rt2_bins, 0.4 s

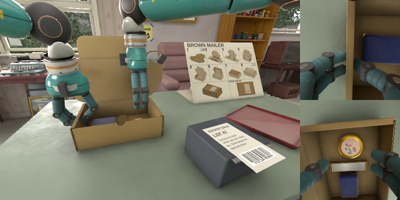R 557 -84 99, -1 0 -100, -100 3 1, 63, tips 0 -41 145, 12 39 147, -12 39 147. L 550 87 54, 18 0 -98, -2 -100 -1, 5, tips 0 11 143, 12 -12 145, -12 -11 146. Base. Camera 193 -24 250, 89 -24 -39, -26 -97 0

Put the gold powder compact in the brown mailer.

0 118 136 170 127 114 128 145 128 132 128 128 124 128 128 125 128 110 136 128 128 128 131 255 128 128 128 128 128 128 128 128 128 128 128 128
